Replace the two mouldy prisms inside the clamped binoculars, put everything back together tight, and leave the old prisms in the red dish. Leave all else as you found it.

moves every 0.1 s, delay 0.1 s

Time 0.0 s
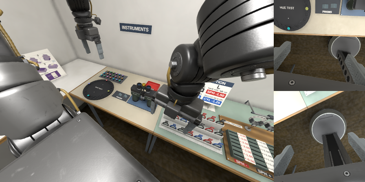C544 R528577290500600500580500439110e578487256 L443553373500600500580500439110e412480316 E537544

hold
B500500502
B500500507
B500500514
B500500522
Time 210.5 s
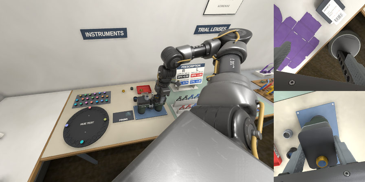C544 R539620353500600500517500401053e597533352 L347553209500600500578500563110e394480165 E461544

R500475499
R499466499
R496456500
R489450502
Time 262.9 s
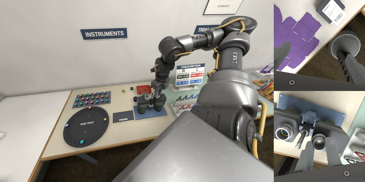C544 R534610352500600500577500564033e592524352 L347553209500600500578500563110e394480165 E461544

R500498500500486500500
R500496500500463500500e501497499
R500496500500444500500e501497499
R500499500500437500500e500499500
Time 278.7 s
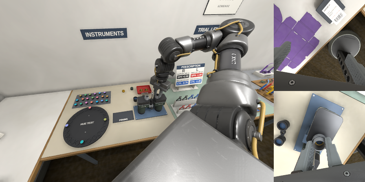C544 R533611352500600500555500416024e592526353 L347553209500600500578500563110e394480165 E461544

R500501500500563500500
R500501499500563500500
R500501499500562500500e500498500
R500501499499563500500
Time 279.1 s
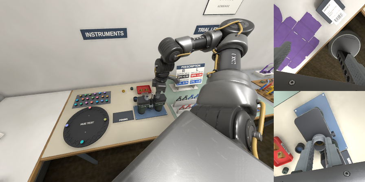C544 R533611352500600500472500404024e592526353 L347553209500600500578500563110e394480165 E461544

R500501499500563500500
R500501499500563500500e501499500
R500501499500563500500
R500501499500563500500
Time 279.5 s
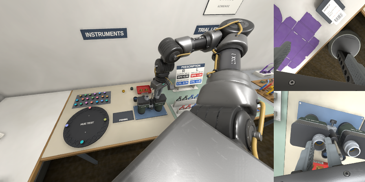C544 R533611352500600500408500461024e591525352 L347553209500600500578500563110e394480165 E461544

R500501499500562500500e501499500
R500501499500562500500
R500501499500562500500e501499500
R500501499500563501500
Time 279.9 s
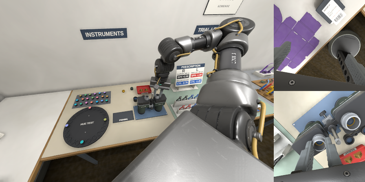C544 R533611352500600501411500545024e591525353 L347553209500600500578500563110e394480165 E461544

R500501499500563501500e501499499
R500501499499563500500
R500501499499562500500
R500501499500563500500e501499500
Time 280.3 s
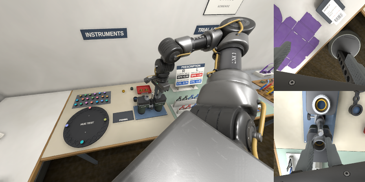C544 R533612352500600500477500597024e591525353 L347553209500600500578500563110e394480165 E461544

R500501499500563500500
R500501499500562500500e500499500
R500501499500558500500
R500501500500539500500e501499500
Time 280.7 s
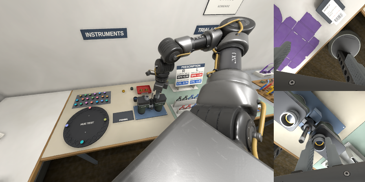C544 R533611352500600500560500580024e591525352 L347553209500600500578500563110e394480165 E461544

hold
hold
hold
R500501500500500500510
R500501500500500500509
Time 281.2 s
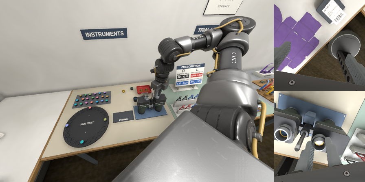C544 R533612352500600500577500564024e591524352 L347553209500600500578500563110e394480165 E461544

hold
R500500500
R500499500500495500500
R500496500500475500500
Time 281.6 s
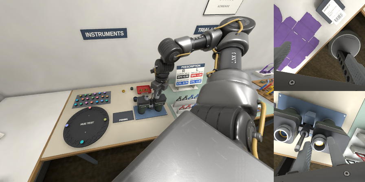C544 R533612352500600500577500564033e591524352 L347553209500600500578500563110e394480165 E461544

R500494500500452500500e502497498
R500497500500439500500e502498499
R500501499500436500500
R500501499500436500500e501502501
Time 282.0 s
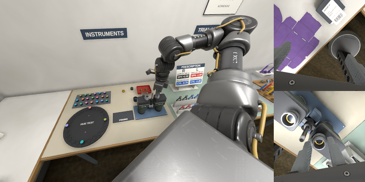C544 R533610352500600500521500598033e592524352 L346553209500600500578500563110e394480165 E461544

R500498500500436500500
R500494500500437500500e502496498
R500492500500437500500e502496498
R500493500500436500500e502498499
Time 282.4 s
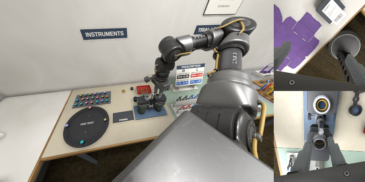C544 R533609352500600500438500578033e592524351 L347553209500600500578500563110e394480165 E461544

R500497500500436500500e501500500
R500500500500437500500
R500500500500436500500e501500500
R501500500500436500500
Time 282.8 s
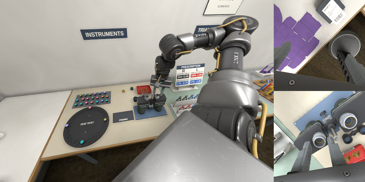C544 R533608352500600500400500501033e592524352 L347553209500600500578500563110e394480165 E461544

R500500500500435501500e501500499
R500501500500436501500
R500501500501436500500
R500506500501436500500e499502502
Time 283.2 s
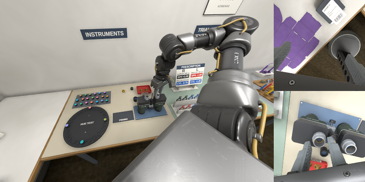C544 R533608352500600500437500422033e592525352 L347553209500600500578500563110e394480165 E461544

R500509500500436500500e498503502
R500506500500436500500e499503501
R500502500500436500500e500503501
R500499500500437500500
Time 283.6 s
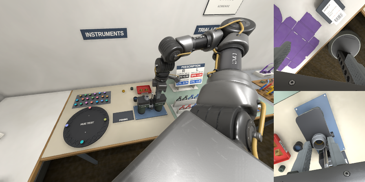C544 R533610352500600500521500402033e592525352 L347553209500600500578500563110e394480165 E461544

R501500500500438500500e501501500
R500502500500447500500
R500504500500461500467
R500503500500478500500
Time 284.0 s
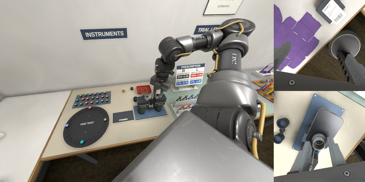C544 R533611352500600500584500446033e592526353 L347553209500600500578500563110e394480165 E461544

R500501500
hold
R500500500500500500500
hold
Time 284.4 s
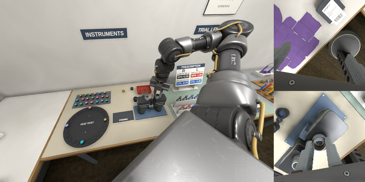C544 R533611352500600500591500458024e592527353 L347553209500600500578500563110e394480165 E461544

R500500500500504500500
R500500500500524500500e500499500
R500500500500546500500
R500501499500558500500e500496499
R500501499500561500500
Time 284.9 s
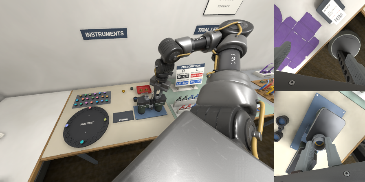C544 R533612352500600500566500425024e592526353 L347553209500600500578500563110e394480165 E461544

R500501499500562500500
R500501499500561500500e501499500
R500500499500562500500
R500500499500561500500
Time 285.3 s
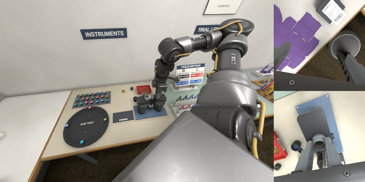C544 R533611352500600500486500401024e591525352 L346553209500600500578500563110e394480165 E461544

R500500499500562500500e501499500
R500500499500561500500
R500500499500561500500
R500500499500562500500e501499500
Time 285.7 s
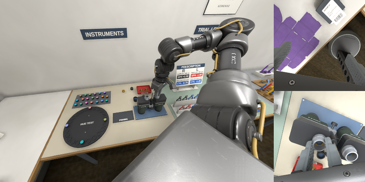C544 R533612352500600500416500445024e592526353 L347553209500600500578500563110e394480165 E461544

R500500499500562500500
R500500499500562500500e501499500
R500500499500561500500
R500500499500562500500e501498500
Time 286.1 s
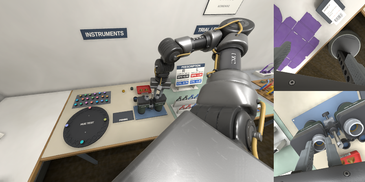C544 R534612352500600500404500528024e591525353 L347553209500600500578500563110e394480165 E461544

R500500499500562500500
R500500499500562500500e501499500
R500500499500562501500e501498498
R500500500500561501500
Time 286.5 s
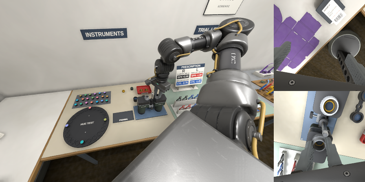C544 R534612352500600500459500591024e591525352 L347553209500600500578500563110e394480165 E461544

R500500500500561500500
R500500499500562500500e500500500
R500500499499562500500
R500500499499558500500e500497499
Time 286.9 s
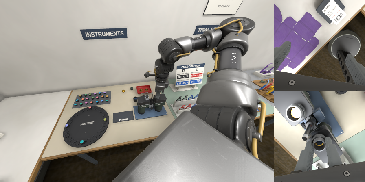C544 R533612352500600501541499591024e591524352 L346553209500600500578500563110e394480165 E461544

R500500499500539500500
R500500500500517500500
hold
R500500500
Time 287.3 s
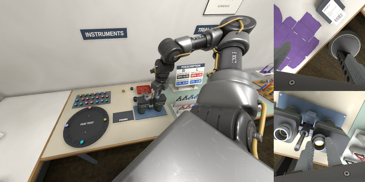C544 R533612352500600500576500565024e591524352 L346553209500600500578500563110e394480165 E461544

hold
R500500500500501500512
hold
hold
hold
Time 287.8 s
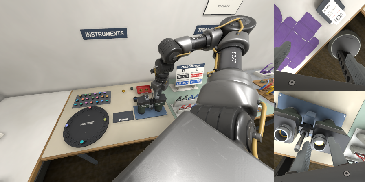C544 R534612352500600500577500564036e591524352 L347553209500600500578500563110e394480165 E461544

hold
hold
R500491500
R500480500500499500500
R500470500500497500500
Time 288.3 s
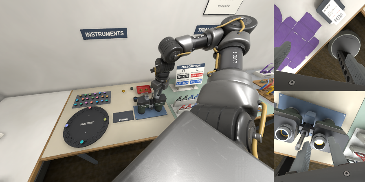C544 R534608352500600500577500564036e592522351 L347553209500600500578500563110e394480165 E461544

R498467501500494500503
R493473506500486500500
R485486513500477500500
R475503523500472500500e472490510
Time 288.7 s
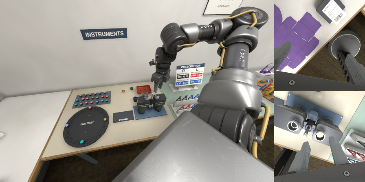C544 R531598355500600500563500577039e590517350 L346553209500600500578500563110e394480165 E461544

R468516530500471500500e463493515
R466527532500473500500e459500518
R467534531500475500500e461513521
R471539528501477500500e465524522
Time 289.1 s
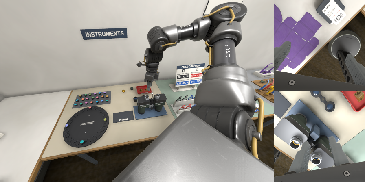C544 R518607367500600499530501595039e575517357 L347553209500600500578500562110e394480165 E461544

R474543525501478501500e469533521
R477547522501479501500e473534518
R481548518501480501500e477538516
R486545513501482501500
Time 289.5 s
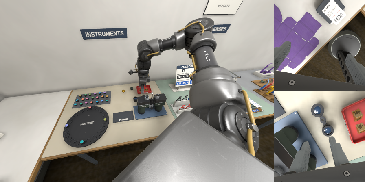C544 R508625376500600500500500600039e563531364 L347553209500600500578500563110e394480165 E461544

R492540508500485501500e488530508
R496531504500489500500e494527506
R499521501501493500500e498521504
R500510500e500507501
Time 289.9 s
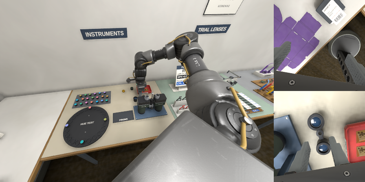C544 R506638378500600500483500599039e559542367 L347553209500600500578500563110e394480165 E461544

hold
R500500500500500500500
hold
hold
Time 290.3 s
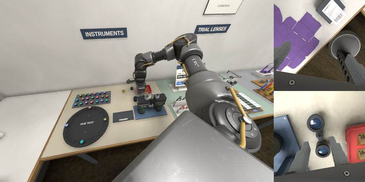C544 R506638378500600500482500598039e559541367 L346552209500600500578500563110e394480165 E461544

R500508500
R500516501
R500524501
R500526501
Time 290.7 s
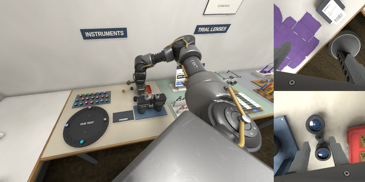C544 R506644378500600500483500598039e558544368 L347552209500600500578500563110e394480165 E461544

R500522499
R499514500
R500506500
R500502500
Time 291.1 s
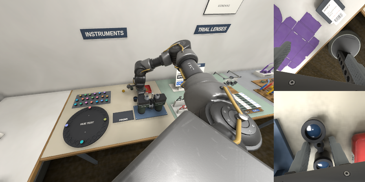C544 R506651378500600500482500598039e556549368 L347552209500600500578500563110e394480165 E461544

R500501499
R500501500500500500461
R500500500
hold
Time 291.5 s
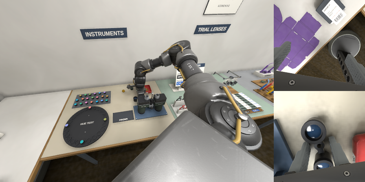C544 R506651378500600500483500598030e556549368 L347552209500600500578500563110e394480165 E461544

hold
hold
hold
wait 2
R500490500
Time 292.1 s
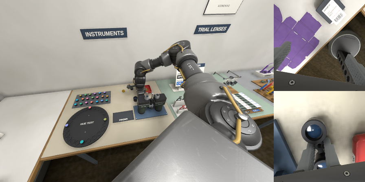C544 R506651378500600500483500598019e556549368 L347552209500600500578500563110e394480165 E461544

R501480499
R501466498
R503456497e511473496
R504448494e513469494
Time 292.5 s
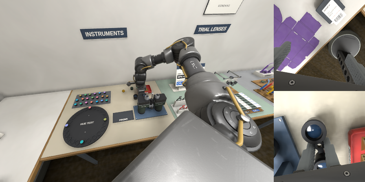C544 R506639378500600500482500598019e560542367 L347553209500600500578500563110e394480165 E461544

R507447490e516471493
R510449486e518473491
R512450483e520470489
R515453478e521467486
